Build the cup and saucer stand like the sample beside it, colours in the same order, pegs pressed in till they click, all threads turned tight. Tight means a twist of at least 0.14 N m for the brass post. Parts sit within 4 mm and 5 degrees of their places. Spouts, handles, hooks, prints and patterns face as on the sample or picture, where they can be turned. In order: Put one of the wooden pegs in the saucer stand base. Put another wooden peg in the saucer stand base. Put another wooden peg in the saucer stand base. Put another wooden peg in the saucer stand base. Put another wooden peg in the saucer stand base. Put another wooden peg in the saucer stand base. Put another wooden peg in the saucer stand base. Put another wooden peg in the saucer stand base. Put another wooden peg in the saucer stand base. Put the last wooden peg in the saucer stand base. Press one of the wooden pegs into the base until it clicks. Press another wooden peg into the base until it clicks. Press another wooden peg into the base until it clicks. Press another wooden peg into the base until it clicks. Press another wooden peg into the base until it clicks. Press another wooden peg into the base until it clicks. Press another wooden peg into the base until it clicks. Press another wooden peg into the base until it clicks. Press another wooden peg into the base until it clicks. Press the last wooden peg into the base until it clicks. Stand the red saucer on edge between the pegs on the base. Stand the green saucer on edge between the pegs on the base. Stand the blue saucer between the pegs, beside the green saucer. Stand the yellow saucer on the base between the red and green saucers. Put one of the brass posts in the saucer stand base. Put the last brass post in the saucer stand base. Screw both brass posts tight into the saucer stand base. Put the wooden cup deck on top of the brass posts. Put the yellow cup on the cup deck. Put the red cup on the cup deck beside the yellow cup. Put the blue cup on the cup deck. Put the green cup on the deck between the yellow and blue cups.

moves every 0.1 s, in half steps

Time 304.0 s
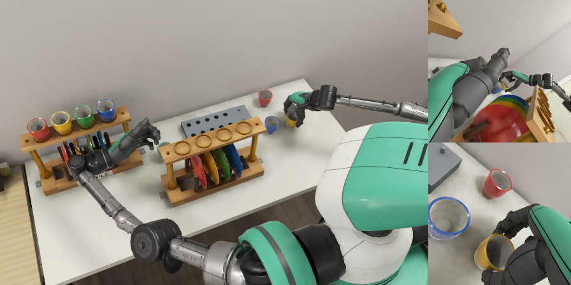C553 R573769478499600500461500592045t515515625i524575626m506575626r490540566l479539560e663711425 L463735420599500483483500401000t564405580i523420605m505416611r487422606l468431591e471730347

Rt500500499i500499499m500497499
Rt501505499i500498499m500495498r500501499l500500499
Rt501508499i499496499m500494498r500500497l501500497
R500498500t501509499m500496499
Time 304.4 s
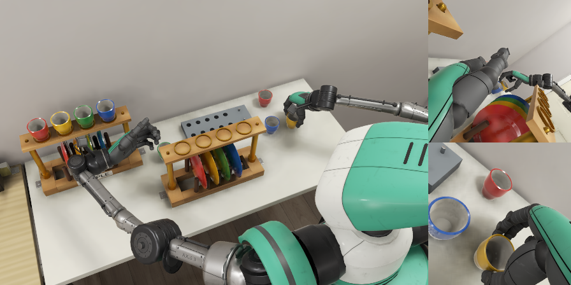C553 R573769478500600500461500592044t515514624i524574625m506574625r490540565l478539559e663711425 L463735420599500483483500401000t564405580i523420605m505416611r487422606l468431591e471730347

R500496500t500510499i499496499m500495499r500500497
R500488500r500500497l501500498
R500478500l500500498
R500466500i500496500r500500497l500500498
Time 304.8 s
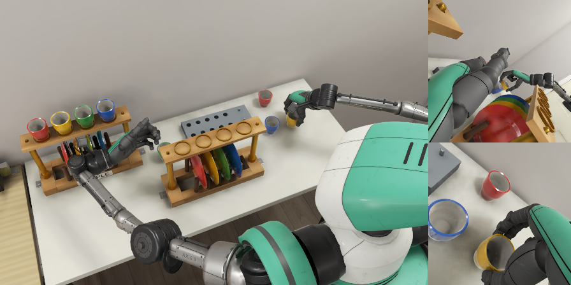C553 R573767478500600500461500592044t515515624i523574625m506573625r490540561l479539555e663710425 L463735420599500483483500401000t564405580i523420605m505416611r487422606l468431591e471730347

R496454499l500500498
R474438495500498500500r500501497l500501498
R447428490500494500500
R424432487498492499500l500501498e439474526
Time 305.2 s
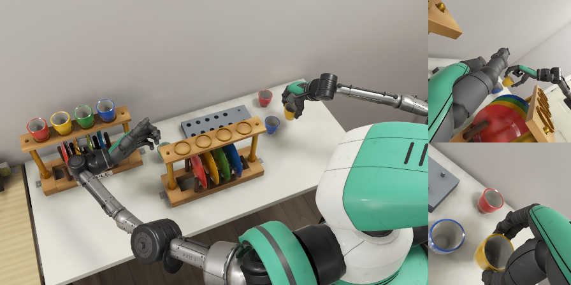C553 R568755477499600500459500591043t515515624i524574626m506573625r491541558l479540553e660707427 L463735420599500483483500401000t564405580i523420605m505416611r487422606l468431591e471730347

R411442487498494499500r499501499e426474527
R407448486500494500500
R405450485502494501500
R404454484502494501500r500501499l500501499
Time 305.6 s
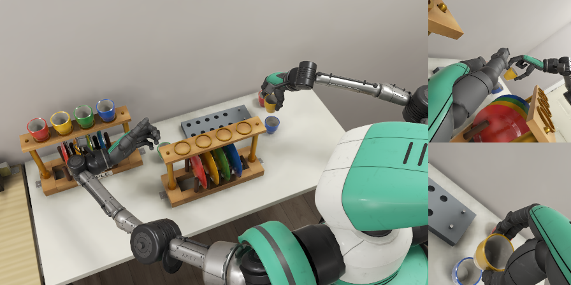C553 R548744474500600500455500589043t515515624i524574626m506573625r490541557l478541552e643703432 L463736420599500483483500401000t564405580i523420605m505416611r487422606l468431591e471730347

R405454482500494500500
R407454476500492500500e415474502
R410454469502492501500e418470498
R416452458502494501500
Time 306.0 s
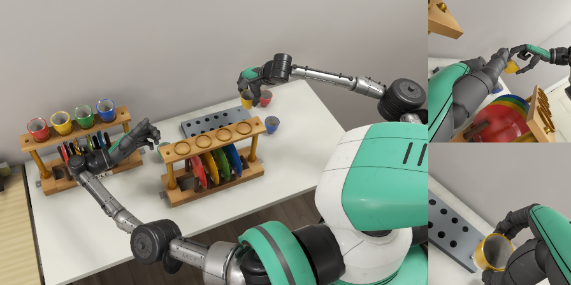C553 R531736470500600499451501587043t515515624i524574626m506572625r490542556l478542551e625698433 L463736421598500483483500402000t564405580i523420605m505416611r487422606l468431591e470731347

R422448447502494501500
R430448436500494500500
R438452430500494500500
R447452421502492501500
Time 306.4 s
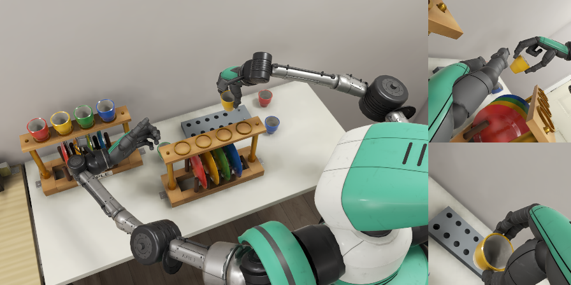C553 R514725457500600500447500584043t515515624i524574626m506572625r490542556l478542551e611693430 L463735420598500483483500402000t564405580i523420605m505416611r487422606l468431591e470731347

R455454415502492501500e461468482
R460454411500494500500
R464454409500494500500
R462458408500494500500
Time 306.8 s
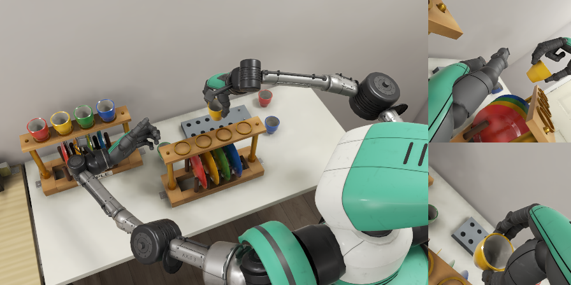C553 R505715439500600500442500582043t515515624i524574626m506572625r490542556l478542551e603687426 L463735420599500483483500401000t564405580i523420605m505416611r487422606l468431591e470730347

R463462411500494500500
R467474419498494499500e461474472
R472486431497494500500e476462476
R481504453499496502500e489464481
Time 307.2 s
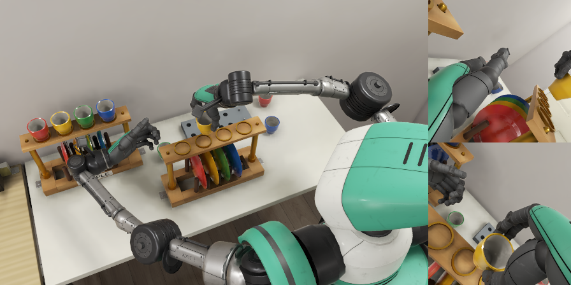C553 R498710423500600500439500579043t515515624i524574626m506572625r490542556l478542551e595680420 L463735420599500483483500401000t564405580i523420605m505416611r487422606l468431591e471730347

R491518473e497478490
R496516489e502490497
hold
hold
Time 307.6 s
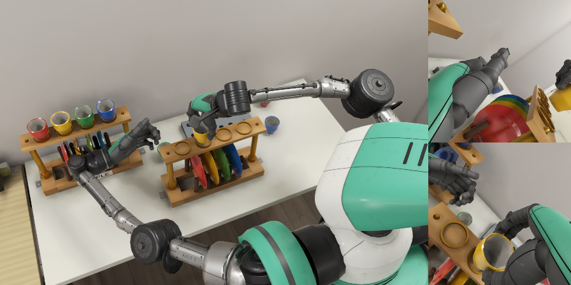C553 R496712418500600500438500579043t515515624i524574626m506572625r490542556l478542551e595677419 L463735421599500483483500401000t564405580i523420605m505416611r487422606l468431591e470730347

hold
R506508505496500505500
R508516509492500507500
R508516509494500505500
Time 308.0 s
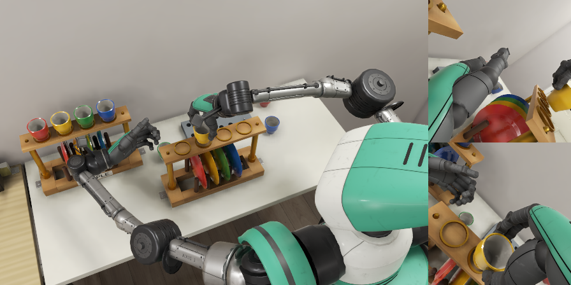C553 R497714419497600497438500579043t515515624i524574626m506572625r490542556l478542551e597679421 L463735420599500483483500401000t564405580i523420605m505416611r487422606l468431591e470730347

R502512504
R500510500
R500510497
R501508498
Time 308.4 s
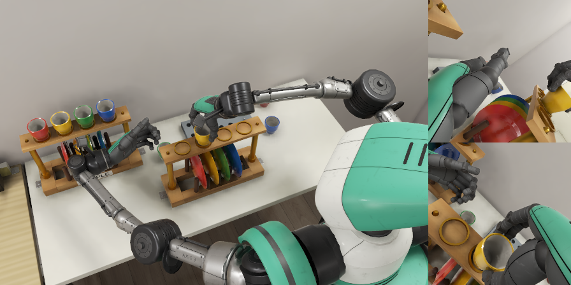C553 R497717419496600496438501579043t515515624i524574626m506572625r490542556l478542551e598681422 L463735420599500483483500401000t564405580i523420605m505416611r487422606l468431591e470730347

R500508500
hold
hold
Rt502509499i499495499m500497500r500501500
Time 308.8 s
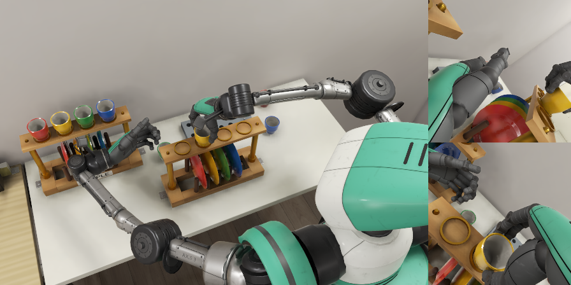C553 R497718419496600496438501579043t515515624i524574626m506572625r490542556l478542551e598681422 L463735420599500483483500401000t564405580i523420605m505416611r487422606l468431591e470730347

hold
R501502498t501507499i500496499
R501500498t500502500i500499500m500499500
Rt499499500i500501500m500501500r500499500
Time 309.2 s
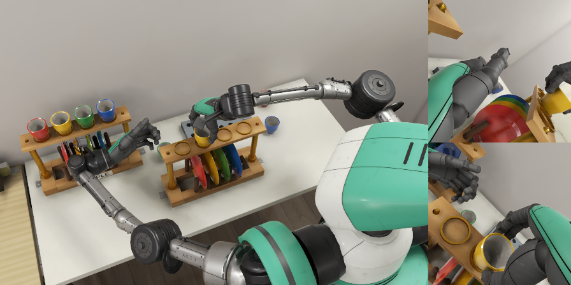C553 R497718419496600496438501579043t516515624i524574625m506572626r490543556l478542551e598681422 L463735420599500483483500401000t564405580i523420605m505416611r487422606l468431591e470730347

R500498500t499499500i500502500
R500496500t499498500i500502500m500502499
R500494500t500498500i500503500m500503499
R500490500t500495500i500507500m500508500r500500501l500499501
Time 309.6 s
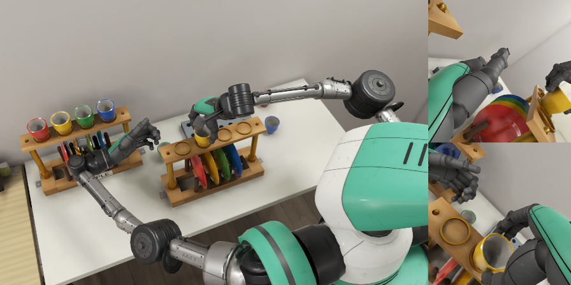C553 R497717419496600496438501579048t515513624i524577626m506575625r490542556l478542551e598681422 L463735420599500483483500401000t564405580i523420605m505416611r487422606l468431591e470730347

R501482498t500490500i500512500m500513500r500499502
R501470498t500486500i500515500m500517500r500499506l501498505
R500456500t500490500i500511500m500513500r500499505l501499504
R502448504t500496500l501498504
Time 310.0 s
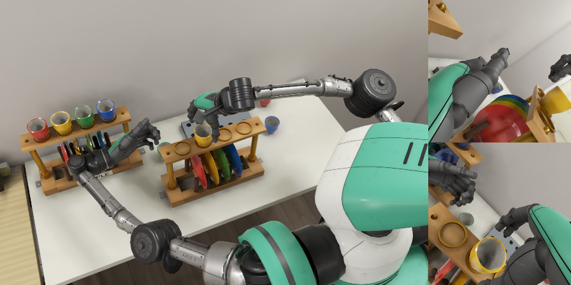C553 R497711419496600496438501579077t515500625i524592626m506592625r490541561l479540555e597679421 L463735420599500483483500401000t564405580i523420605m505416611r487422606l468431591e470730347

R517448523502494497500r500500502l501499503
R532456547506488495500r500500502
R545488570508488493500r500500502l500500502e544498521
R550522579507488490500r500500502e552512527
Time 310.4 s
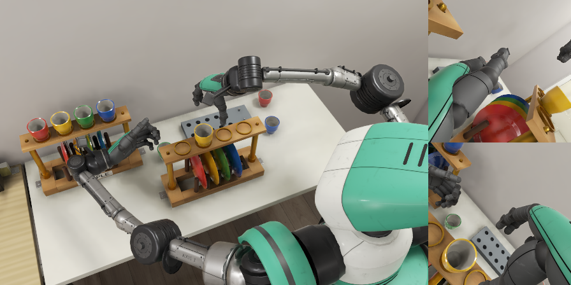C553 R503704428499600500433500575079t515500625i524594626m506594625r490541564l479539558e602676422 L463735420599500483483500401000t564405580i523420605m505416611r487422606l468431591e470730347

R552546580507486490500r500500502l500500501e555524530
R551552577509486492500l500501501e554528529
R550556576509486492500e553534526
R550554576509486492500e551534522
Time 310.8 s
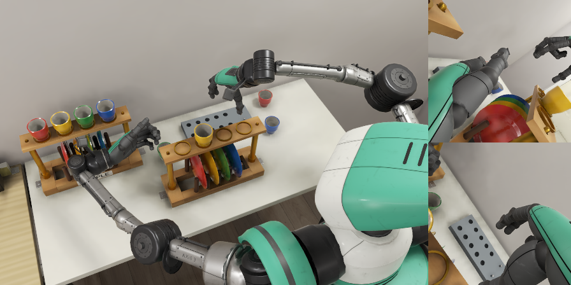C553 R514714445506600506426500568079t515500625i524594626m506594625r490541566l479539559e613682428 L463736420598500483483500402000t564405580i523420605m505416611r487422606l468431591e470730347

R550554576508486493500e547530518
R550554576509488495500e549530515
R550556576509488495500e549530512
R551556575510486493500e543530510
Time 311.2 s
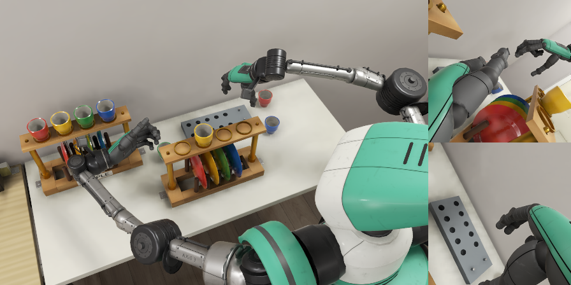C553 R523724459509599512421500561079t515500625i524594626m506594625r490541566l479539559e624689432 L463735420599500483483500401000t564405580i523420605m505416611r487422606l468431591e470730347

R550554576510486493500e541526506
R550554576509488495500
R550554576509488495500
R551558575509486495500
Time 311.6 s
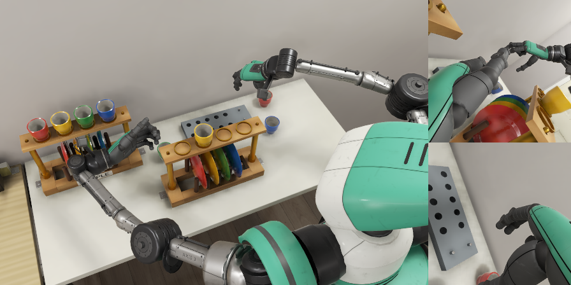C553 R535737478513597520415500552079t515500625i524594626m506594625r490541566l479539559e631695433 L463735420599500483483500401000t564405580i523420605m505416611r487422606l468431591e471730347

R551556575509486495500
R551558575511486496500
R548560572512488494500
R544564567511488496500e513524500
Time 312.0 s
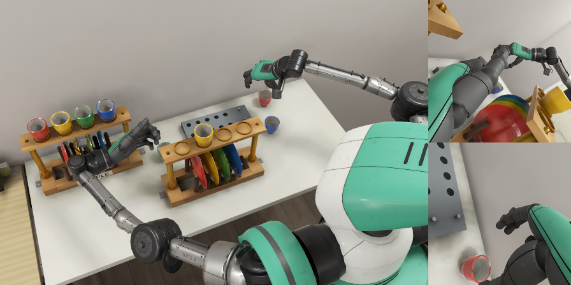C553 R545750494514595529410500543079t515500625i524594626m506594625r490541566l479539559e636701433 L463735420599500483483500401000t564405580i523420605m505416611r487422606l468431591e471730347

R532566550510488497500
R523562533508490496500
R512538514
hold
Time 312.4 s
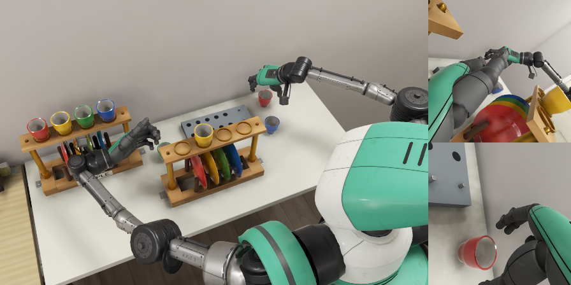C553 R550761502514593534407501537079t515500625i524594626m506594625r490541566l479539559e637706433 L463736421599500483483500401000t564405580i523420605m505416611r487422606l468431591e470730347

R500500500502500501500
R498498499
hold
hold
hold
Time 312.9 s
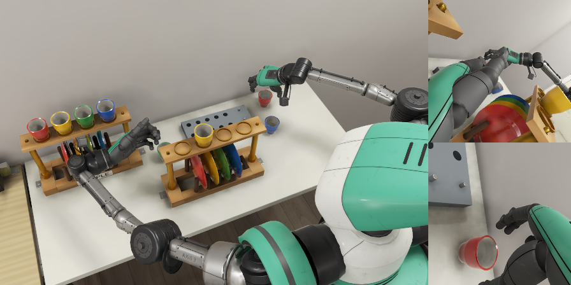C553 R550762502514593535407500537079t515500625i524594626m506594625r490541566l479539559e637706433 L463735420599500483483500401000t564405580i523420605m505416611r487422606l468431591e470730347

R500516500t500505500i500495500m500494500 L533486513
R498532499t500510500i500490500m500489500 L566472526e501534463
R500538497t500511500i500489500m500488500 L584464532
R501528498t500511500i500489500m500488500 L584462532
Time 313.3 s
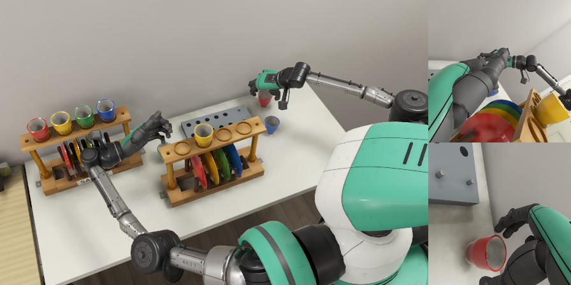C553 R550766502514593535407500537065t515506625i524587626m506586625r490541566l479539559e636708432 L472732424598501483483500402000t564405580i523420605m505416611r487422606l468431591e471735342

R500514500t500510500i500489500m500488500 L576466529
R500504500t500510500i500489500m500489500 L559474522
Rt500509500i500494500m500495500 L531484512
Rt500500499i500499499m500500499
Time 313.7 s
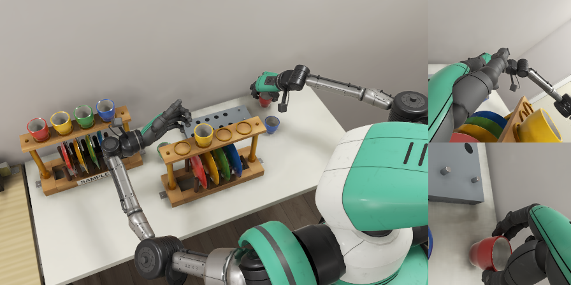C553 R550769502514593535407500537044t515515625i524575626m506574626r490541566l479539559e636709432 L486726430598501483483501402000t564405580i523420605m505416611r487422606l468431591e472739341

Rt501505499i499498499m500498499r500500499l500500499 L500500500
Rt501508499i499496499m500496499r500500497l500500497
Rl501500497
Rt501509499i500494499m500495499r500500497
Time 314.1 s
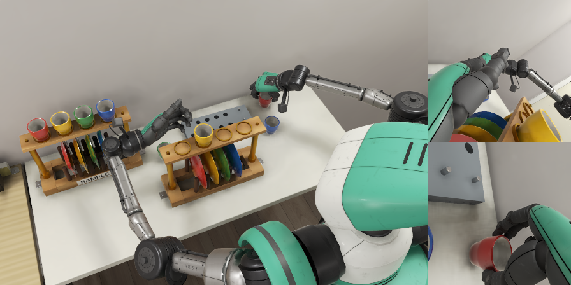C553 R550769501514593535407500537044t515516624i524575625m506574625r490541563l479539557e636709432 L486726430599500483483500401000t564405580i523420605m505416611r487422606l468431591e472739340

R500490500r500500497l501501498
R500478500l500500498
R500464500r500500497l500500498
R501452496t500509499i499495500l500500498
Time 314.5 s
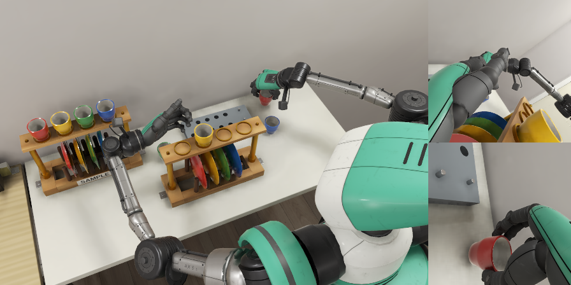C553 R550766502514593535407500537043t515515624i524574625m507574625r491540561l479540555e637708433 L486726430599500483483500401000t564405580i523420605m505416611r487422606l468431591e472739340

R506434482r499500497l500501498
R514422465e537460498
R521422453
R523430447r500501499l500501498
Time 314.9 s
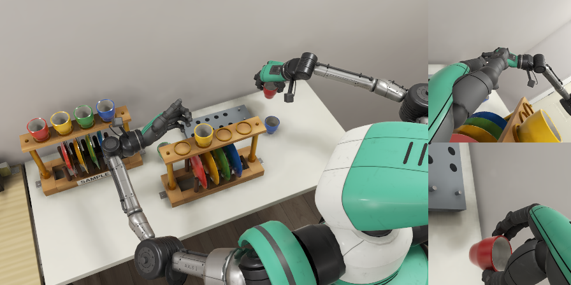C553 R552751496514593535407500537043t515515624i524574626m507574625r490540558l478541553e644701432 L486726430599500483483500401000t564405580i523420605m505416611r487422606l468431591e472739340

R519444452
R516458462
R510476477r500501499
hold
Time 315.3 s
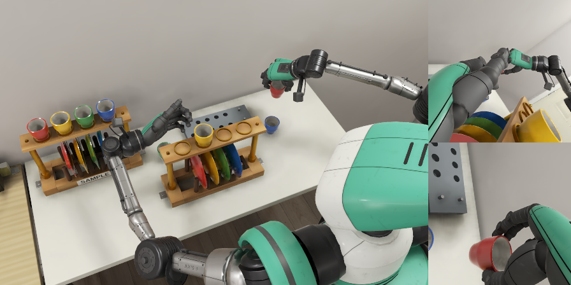C553 R556742488514593535407500537043t515515624i524574626m507574625r490541557l478542551e650698431 L486726430599500483483500401000t564405580i523420605m505416611r487422606l468431591e472739340

hold
hold
hold
B500502500
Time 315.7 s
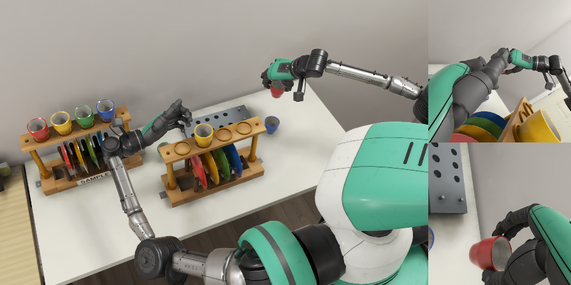C553 R556742488514593535407500537043t515515624i524574626m507574625r490542556l478542551e650698431 L486726430599500483483500401000t564405580i523420605m505416611r487422606l468431591e472739340

B500509501
B499521502
B498530503
B498530503
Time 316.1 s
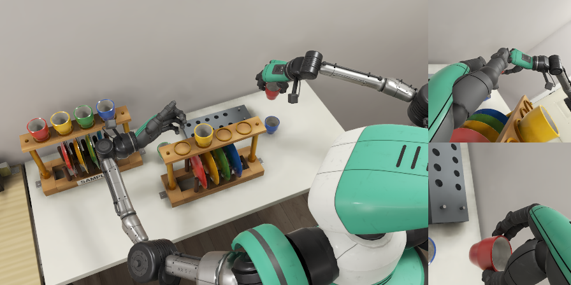C553 R549742485513593535407500537043t515515624i524574626m507574625r490542556l478542551e643698428 L480725427599501483483500401000t564405580i523420605m505416611r487422606l468431591e466739337

B499520502
hold
hold
hold
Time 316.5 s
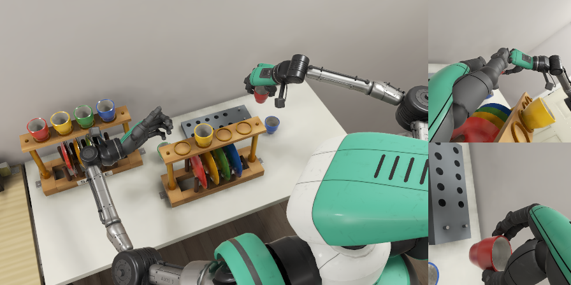C553 R542741481514593535407500536043t515516624i524574626m507574625r490542556l478542551e638698426 L473726423599500484484501401000t564405580i523420605m505416611r487422606l468431591e461739334

hold
hold
hold
hold
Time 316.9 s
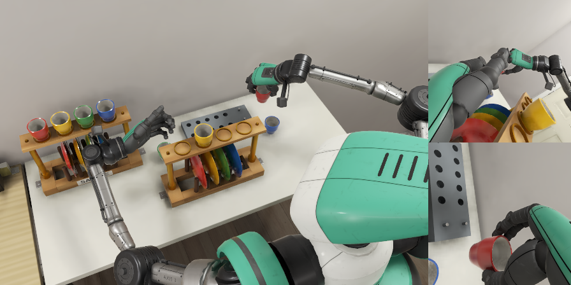C553 R543742482514593535407500536043t515515624i524574626m507574625r490542556l478542551e638698426 L474726423599500484484501401000t564405580i523420605m505416611r487422606l468431591e461739334

hold
hold
hold
R485470483
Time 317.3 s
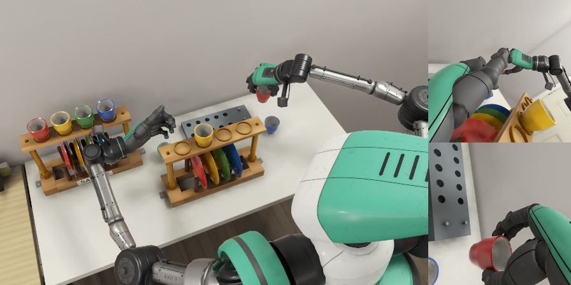C553 R544742482513593535407500536043t515515624i524574626m507574625r490542556l478542551e638698426 L475726424599501484484500401000t564405580i523420605m505416611r487422606l468431591e461739334

R471444465
R456432449
R449438438
R441442432
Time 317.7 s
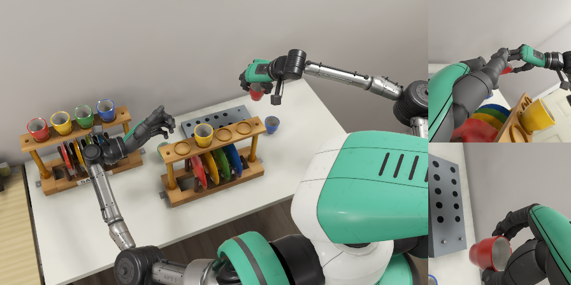C553 R536730473513593535407500536043t515515624i524574626m507574625r490542556l478542551e633693427 L475726424599500484484500401000t564405580i523420605m505416611r487422606l468431591e461739334

R438446430e450464502
R438450430e447462500
R438450430
R438450430
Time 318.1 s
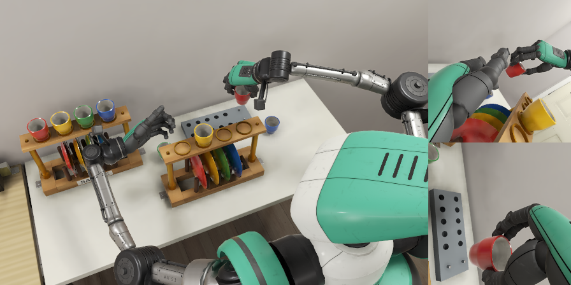C553 R523719458514593535407500536043t515515624i524574626m507574625r490542556l478542551e623686427 L474726424599500484484500401000t564405580i523420605m505416611r487422606l468431591e461739334

R438450430
R439450428
R439450428e433464482
R439450428e433460476
